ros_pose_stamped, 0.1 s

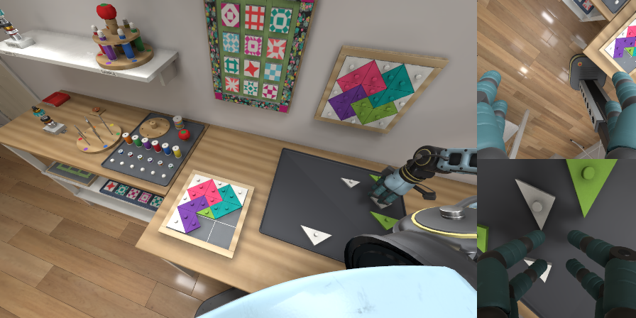R 244 -608 69, 10 5 -99, -43 90 0, 22, tips 19 -19 131, 19 19 131, -19 19 131, -19 -19 131. L 472 390 553, 0 0 -100, 0 -100 0, 112, tips 19 66 131, 19 -66 131, -19 -66 131, -19 66 131. Base. Head -21 52. Camera 122 -28 685, 57 -22 -79, -36 -93 0
right_pose: {position: {x: 0.2436, y: -0.6085, z: 0.0694}, orientation: {x: -0.221, y: 0.974, z: 0.014, w: 0.053}}
right_gripper: {position: 0.0221}
right_thumb: {thumb_x: 0.0188, thumb_y: -0.0192, thumb_z: 0.1310}
right_index: {index_x: 0.0186, index_y: 0.0191, index_z: 0.1306}
right_middle: {middle_x: -0.0186, middle_y: 0.0186, middle_z: 0.1312}
right_ring: {ring_x: -0.0186, ring_y: -0.0186, ring_z: 0.1311}
left_pose: {position: {x: 0.4717, y: 0.3896, z: 0.5530}, orientation: {x: -1.000, y: 0.000, z: 0.001, w: 0.000}}
left_gripper: {position: 0.1117}
left_thumb: {thumb_x: 0.0186, thumb_y: 0.0661, thumb_z: 0.1311}
left_index: {index_x: 0.0186, index_y: -0.0661, index_z: 0.1310}
left_middle: {middle_x: -0.0186, middle_y: -0.0661, middle_z: 0.1310}
left_ring: {ring_x: -0.0186, ring_y: 0.0661, ring_z: 0.1310}
base: {forward: 0.0000, left: 0.0000, turn_left: 0.000}
head: {pan: -0.368, tilt: 0.908}

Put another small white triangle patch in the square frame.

right_pose: {position: {x: 0.2373, y: -0.6421, z: 0.0565}, orientation: {x: -0.135, y: 0.989, z: 0.006, w: 0.051}}
right_gripper: {position: 0.0226}
right_thumb: {thumb_x: 0.0188, thumb_y: -0.0196, thumb_z: 0.1310}
right_index: {index_x: 0.0186, index_y: 0.0200, index_z: 0.1312}
right_middle: {middle_x: -0.0186, middle_y: 0.0184, middle_z: 0.1314}
right_ring: {ring_x: -0.0186, ring_y: -0.0178, ring_z: 0.1309}
left_pose: {position: {x: 0.4718, y: 0.3896, z: 0.5530}, orientation: {x: -1.000, y: 0.000, z: 0.001, w: 0.000}}
base: {forward: -0.0002, left: -0.0001, turn_left: 0.000}
